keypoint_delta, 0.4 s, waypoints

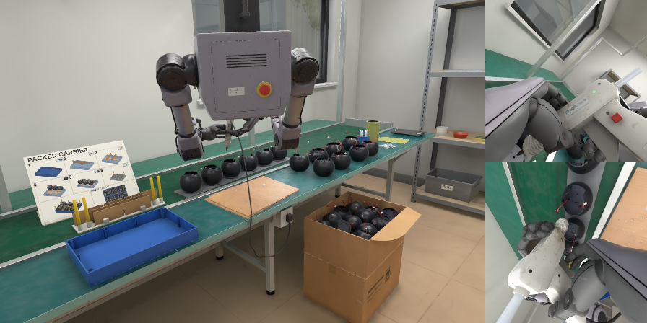R -72 289 1608, -94 -19 -27, -19 98 -5, 73, tips 15 2 125, 24 90 126, 5 91 125, -15 91 122, -36 87 110. L -86 340 1669, 99 11 -5, -6 8 -100, 39, tips 16 -17 125, 23 -71 125, 5 -70 125, -12 -66 122, -32 -64 109. Base. Camera 605, -1 29 96, 100 4 0

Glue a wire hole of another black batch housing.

R498500498501496501499505500t500500500i500500500m500500500r500500500l499503499 L498500499500499514498502484t506457485i499523493m500512497r499505499l499501500 B514475500
